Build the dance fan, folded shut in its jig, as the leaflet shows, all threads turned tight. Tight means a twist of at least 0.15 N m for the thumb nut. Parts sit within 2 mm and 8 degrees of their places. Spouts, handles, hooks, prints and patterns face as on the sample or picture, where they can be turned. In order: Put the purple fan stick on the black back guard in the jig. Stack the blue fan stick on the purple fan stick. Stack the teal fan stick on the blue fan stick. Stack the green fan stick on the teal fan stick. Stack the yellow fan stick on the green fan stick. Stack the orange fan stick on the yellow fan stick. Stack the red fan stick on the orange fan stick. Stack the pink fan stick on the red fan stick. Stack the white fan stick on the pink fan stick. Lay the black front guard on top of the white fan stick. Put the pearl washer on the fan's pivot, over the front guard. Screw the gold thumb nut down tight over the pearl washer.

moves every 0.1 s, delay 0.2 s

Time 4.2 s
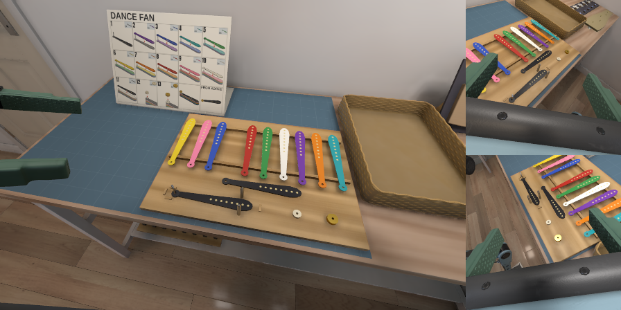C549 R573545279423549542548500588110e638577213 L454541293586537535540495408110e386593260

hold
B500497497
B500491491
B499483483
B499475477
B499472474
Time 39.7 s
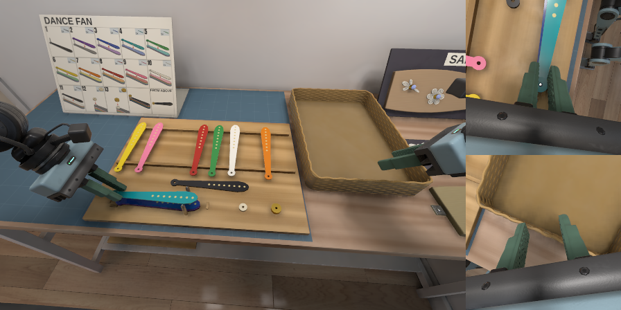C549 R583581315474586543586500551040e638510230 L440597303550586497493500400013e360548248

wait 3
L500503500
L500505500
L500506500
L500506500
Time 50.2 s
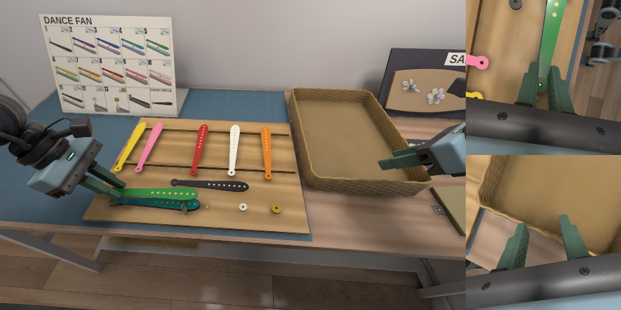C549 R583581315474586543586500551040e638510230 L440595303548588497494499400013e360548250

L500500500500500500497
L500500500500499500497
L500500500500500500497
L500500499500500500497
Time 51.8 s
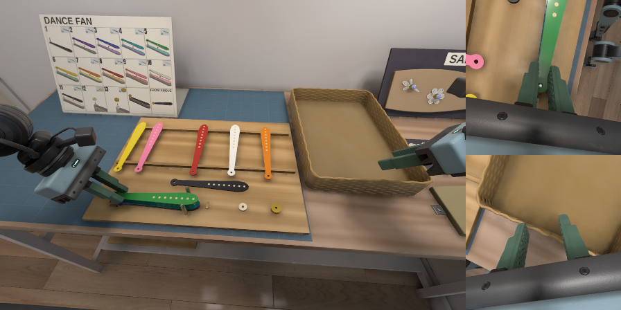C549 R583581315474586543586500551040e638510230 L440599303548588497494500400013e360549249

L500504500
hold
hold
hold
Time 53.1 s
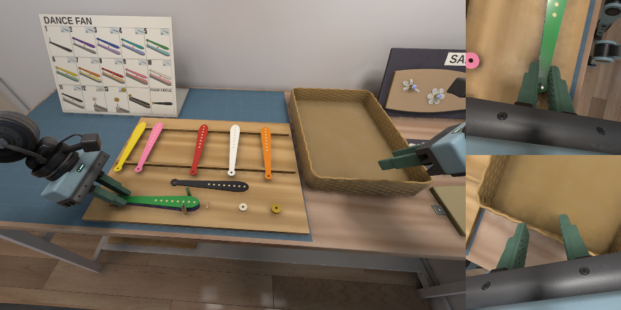C549 R583581315474586543586500551040e638510230 L440602303548588497494500400022e360550249

hold
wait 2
L500488500
L500477501500499500500e499491500
L499475504500494500500
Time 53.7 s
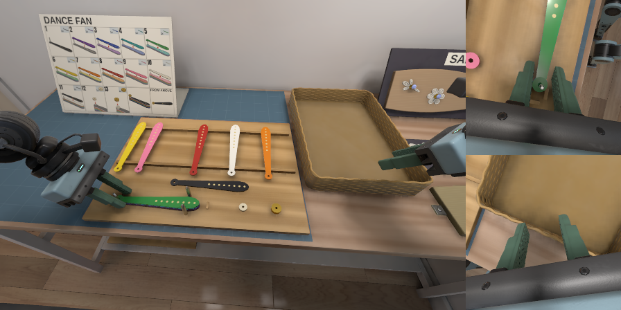C549 R583581315474586543586500551040e638510230 L440602303548588497494499400024e360550249

L497480507500489500500
L496489510500485500500
L496496512500482500500
L496500512499482500500
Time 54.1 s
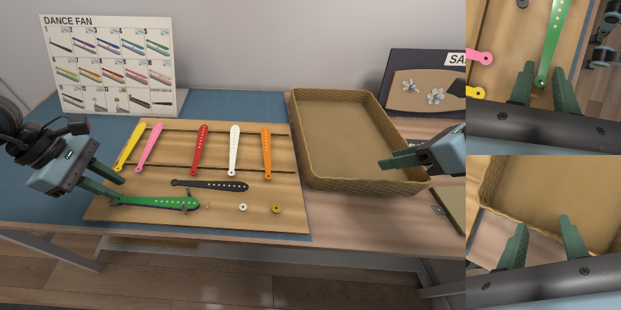C549 R583581315474586543586500551040e638510230 L439592305548588503506500400024e359547248

L496500512500482500500
L495500511500482500500
L495500511500482500500
L495500512500482500500
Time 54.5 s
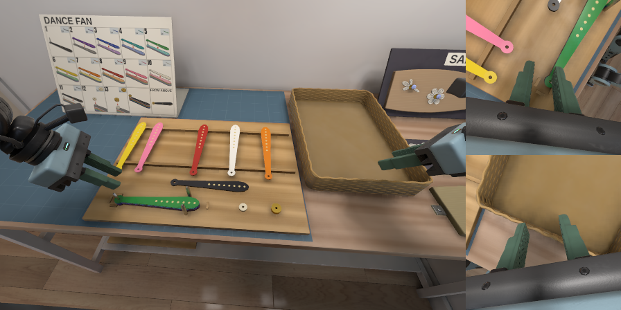C549 R583581315474586543586500551040e638510230 L437592310545588515533500406024e359546247

L495500512500482500500
L495500511500482501500
L495500511500481501500
L494500511500481500500
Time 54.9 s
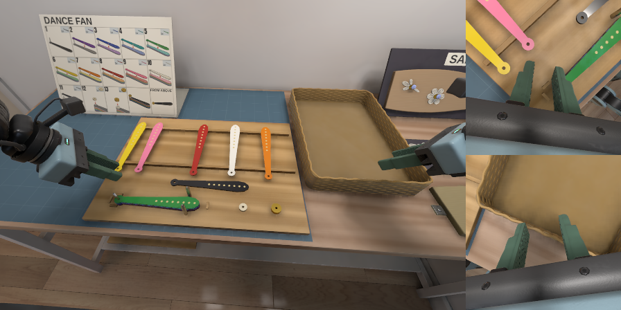C549 R583581315474586543586500551040e638510230 L435592316539588527558499418024e359546247

L494500511500482500500
L494500511500482500500
L494500511500482500500e503498507
L494500511500482500500
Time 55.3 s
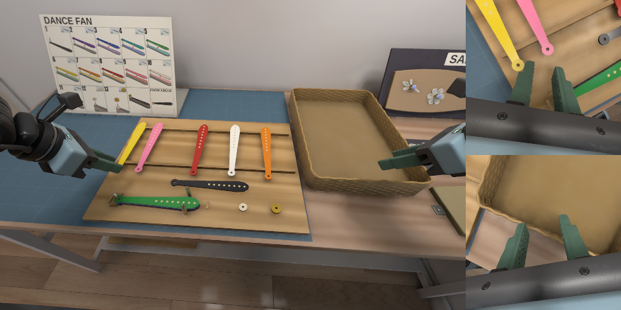C549 R583581315474586543586500551040e638510230 L433592320529588536578500438024e360547249

L494500511500482500500
L494501510499482500500
L494500510499482500500
L494500510500482500500
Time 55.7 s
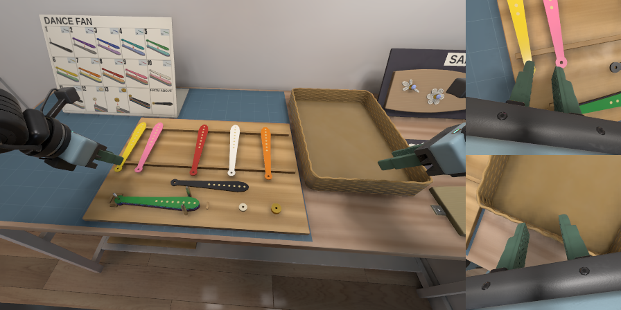C549 R583581315474586543586500551040e638510230 L430592325518588543592500462024e361547253

L495500509500483501500
L496500507500487501500
L497500505500491500500
L498500502500495500500
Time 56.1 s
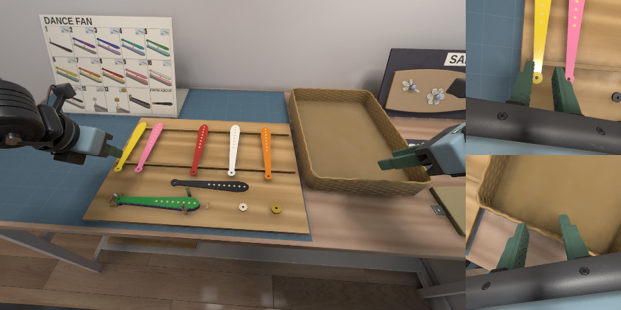C549 R583581315474586543586500551040e638510230 L428592329506589546599500487024e364548257

hold
L500500500
hold
L500501500
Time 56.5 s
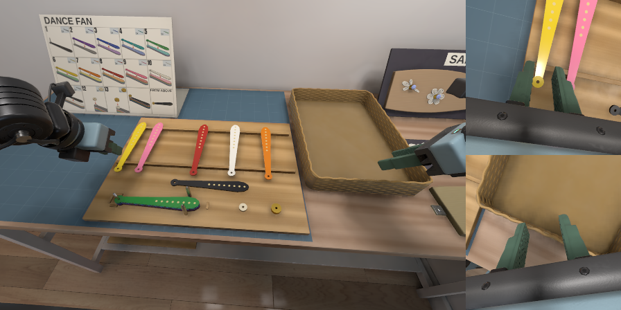C549 R583581315474586543586500551040e638510230 L427592330503589546600500493024e364549258

L500508500
L499516499
L499520499
L500520499
L500517500
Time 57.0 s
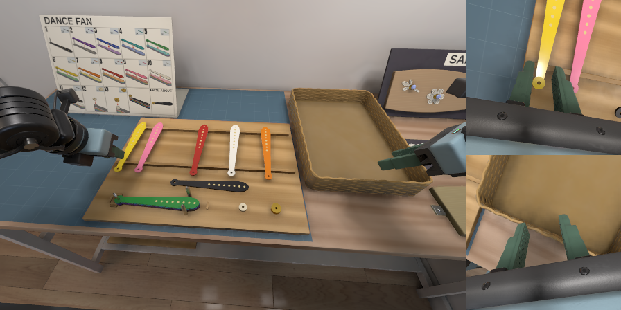C549 R583581315474586543586500551040e638510230 L427598330503589546600500493024e364551258

L500512500
L500507500
Le499496500
hold
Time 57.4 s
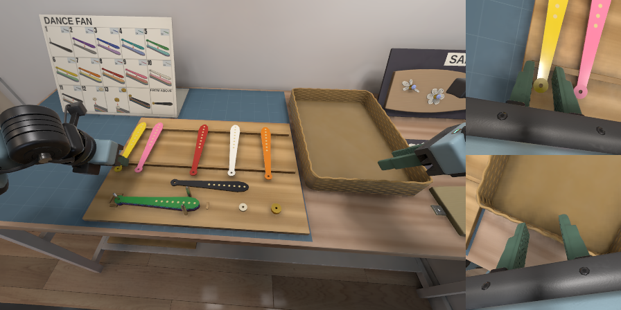C549 R583581315474586543586500551040e638510230 L427603330503589546600500493024e364552257

L500499500500500500496
hold
L500499500500500500496
hold
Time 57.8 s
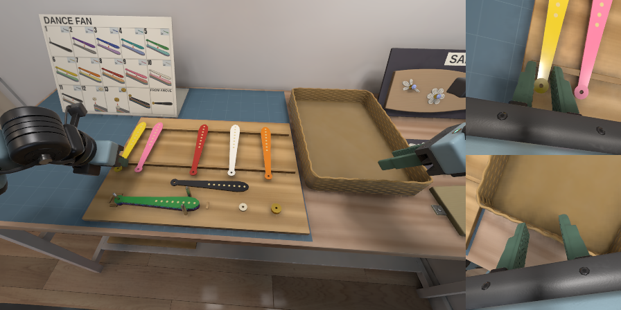C549 R583581315474586543586500551040e638510230 L427603330503589546600500493020e364551257

L500500500500500500496
hold
L500500500500500500497
hold
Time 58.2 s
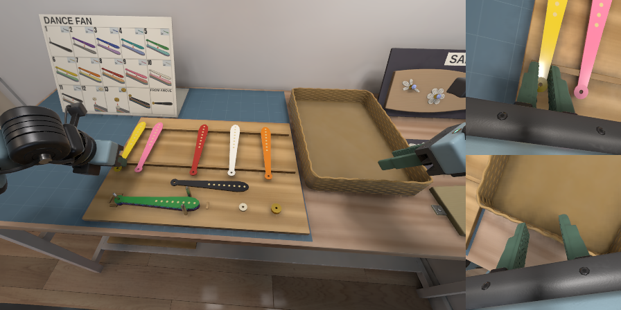C549 R583581315474586543586500551040e638510230 L427603330503589546600500493013e364551257

L500500500500500500497
L500500500500500500497
L500500500500500500497
L500500500500500500497
L500500500500500500497
L500498500500500500497
L500488500500500500497
L500477500500501500497
L502473497500506500497
L504474493500512500497
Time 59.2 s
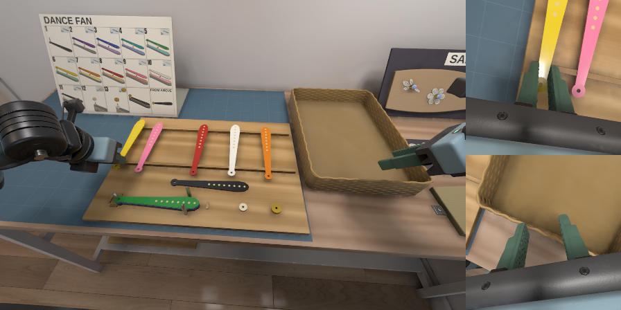C549 R583581315474586543586500551040e638510230 L427598330503589546600500493013e364550257

L506485491500516500497
L506495491500518500497
L506501490500518500497
L507501489500518500497
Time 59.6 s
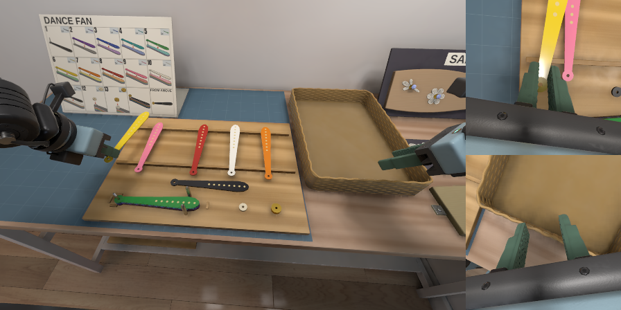C549 R583581315474586543586500551040e638510230 L429591326513589544596500471013e362547254

L507500489500518500497
L506500490500519500497
L505501489500519500497
L506501489500519500497
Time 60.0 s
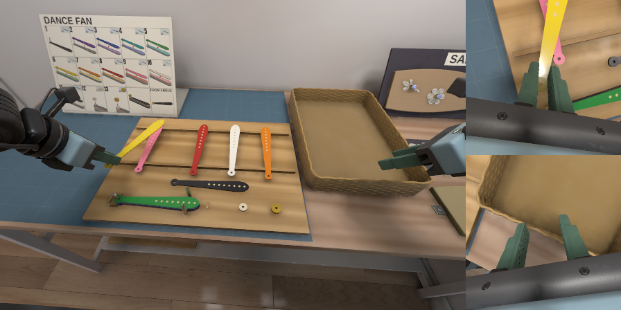C549 R583581315474586543586500551040e638510230 L432591322525589539584500445013e360546250

L506500489500519500497
L506500489500518500497
L506501489500518500497
L505501489500518500497
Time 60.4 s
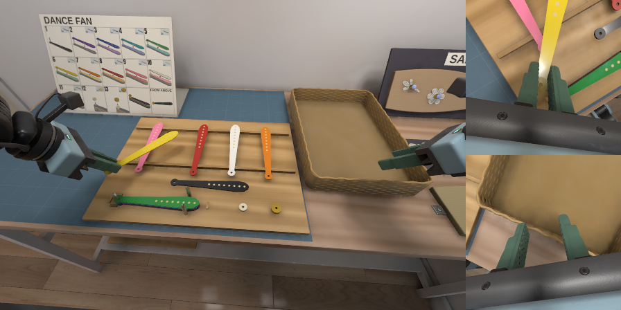C549 R583581315474586543586500551040e638510230 L434591317535589530565500424013e359546247

L505500488500519500497
L505500488500519500497
L505501488500518500497
L505501489500518500497e501497503
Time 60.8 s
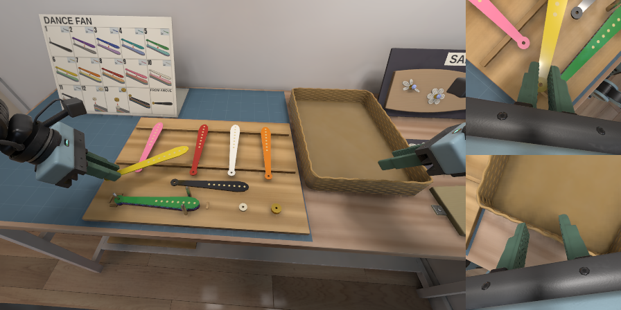C549 R583581315474586543586500551040e638510230 L437591312542589519540500409013e359546247

L505500489500519500497
L505500488500519500497
L505501488499518500497
L504502490500516500497
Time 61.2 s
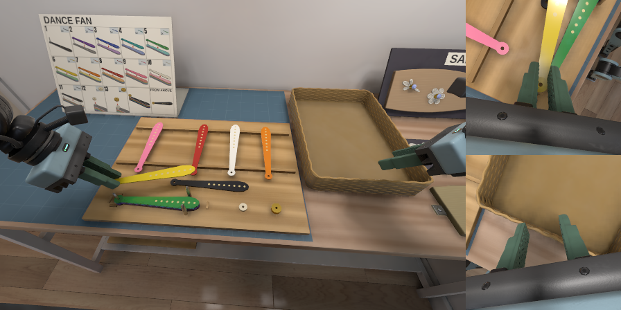C549 R583581315474586543586500551040e638510230 L439592306545589506513500401013e359546248

L502507493500511500497
L501511496500506500497
L501508498500502500497
L500503500500501500497
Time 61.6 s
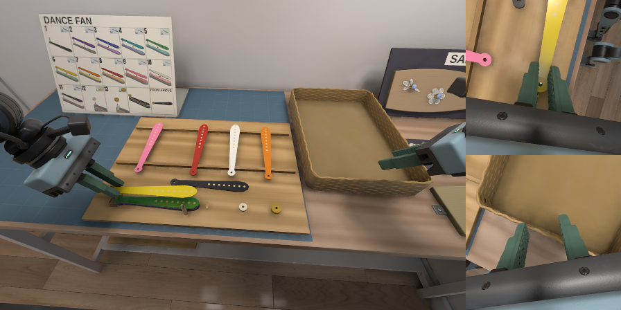C549 R583581315474586543586500551040e638510230 L440594303546589498495500400013e360547250

L500500500500500500497
L500500500500500500497
L500500500500500500497
L499501500500500500497
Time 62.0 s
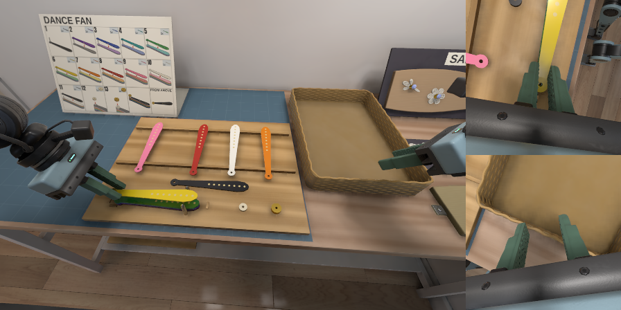C549 R583581315474586543586500551040e638510230 L440595303546589498495500400013e360547250

L499503500500500500497
L499505500500500500497
L500506500500500500497
L500508500500499500506
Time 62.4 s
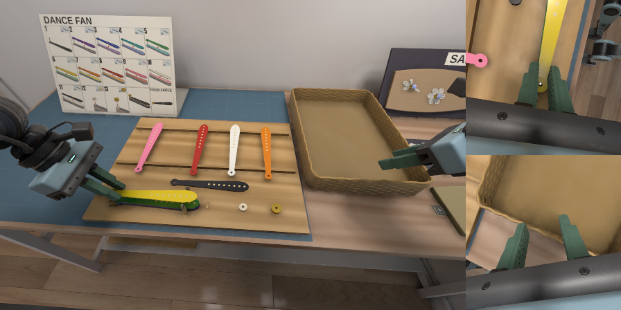C549 R583581315474586543586500551040e638510230 L440596303546589498494500400013e360548250

L500509500
L500506500500500500500
hold
hold
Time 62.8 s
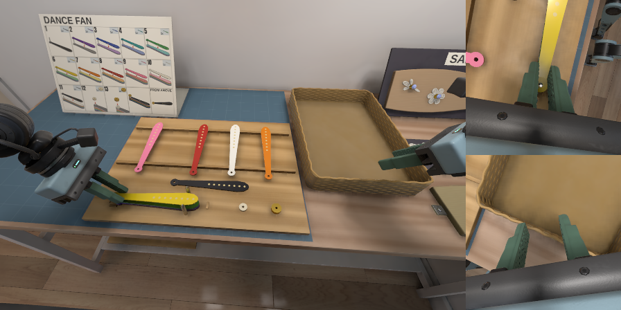C549 R583581315474586543586500551040e638510230 L440599303546589498495500400013e360548249

hold
L500504500
L500508500
L500506500
L500502500
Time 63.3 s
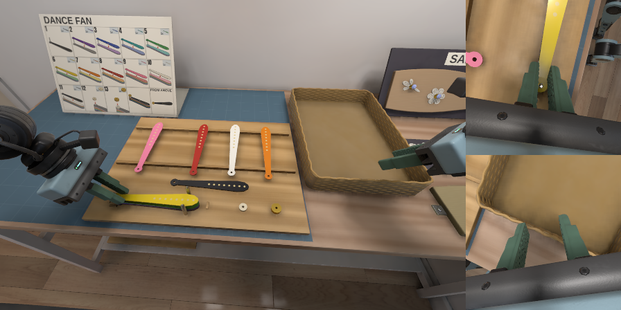C549 R583581315474586543586500551040e638510230 L440601303546589498495500400013e360549249

hold
hold
L500500500500500500511
hold
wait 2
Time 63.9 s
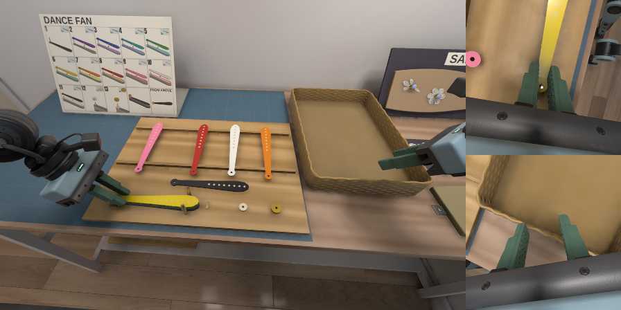C549 R583581315474586543586500551040e638510230 L440602303546589498495500400023e360549249

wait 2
L500489500
L502478500500499500500
L512476503500494500500
L523481505500489500500
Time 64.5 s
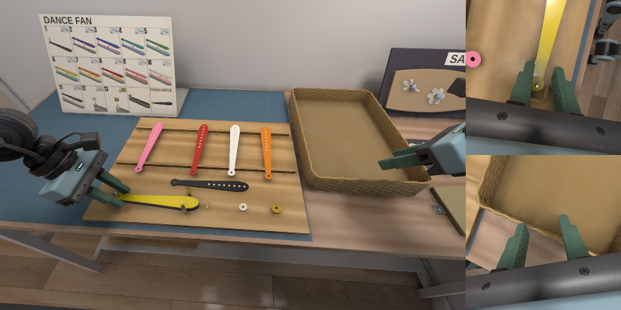C549 R583581315474586543586500551040e638510230 L440598303546589498495500400024e360548249

L531489508500485500500
L534497509500482499500e513502524
L534500509500482499500e514502525
L535500509500482499500e516503527
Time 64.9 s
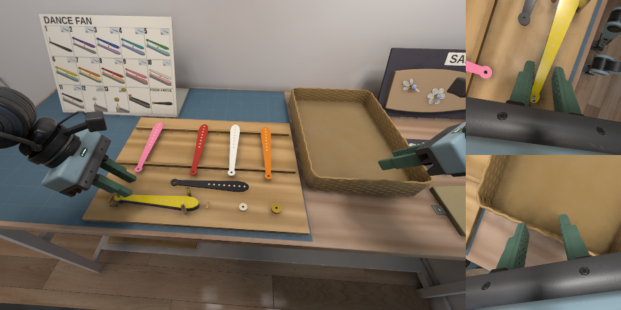C549 R583581315474586543586500551040e638510230 L451592306545589506513500401024e364548258

L535501509500482500500
L534500509501482500500
L533500508501481499500
L533500508500481499500
